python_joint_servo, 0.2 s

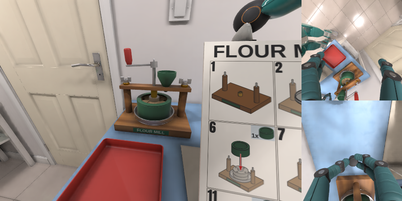R joints 114 79 -123 101 -72 60 56, 449 -364 921, -1 -2 -100, -92 39 1, 12, tips 0 -14 144, 12 14 145, -12 18 146. L joints 124 72 -91 103 -61 91 78, 425 201 1146, 0 -1 -100, 92 38 0, 126, tips 0 75 145, 12 -74 147, -12 -74 147. Torso joints 478. Base. Head -14 24. Camera 197 -23 1066, 88 -23 -41, -25 -97 0
right.servo_j([1.987, 1.375, -2.154, 1.767, -1.257, 1.044, 0.977])
right.gripper.move(0.012)
right.move_thumb(0.000, -0.014, 0.144)
right.move_index(0.012, 0.014, 0.145)
right.move_middle(-0.012, 0.018, 0.146)
left.servo_j([2.168, 1.251, -1.581, 1.798, -1.062, 1.596, 1.360])
left.gripper.move(0.126)
left.move_thumb(0.000, 0.075, 0.145)
left.move_index(0.012, -0.074, 0.147)
left.move_middle(-0.012, -0.074, 0.147)
torso.move(0.478)
base.move(0.000, 0.000, 0.000)
head.move(-0.250, 0.420)

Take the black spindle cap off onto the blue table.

right.servo_j([1.893, 1.347, -2.164, 1.751, -1.304, 0.949, 0.988])
right.gripper.move(0.000)
right.move_thumb(0.000, 0.016, 0.126)
right.move_index(0.012, -0.008, 0.135)
right.move_middle(-0.012, -0.009, 0.133)
left.servo_j([2.169, 1.252, -1.581, 1.797, -1.062, 1.597, 1.359])
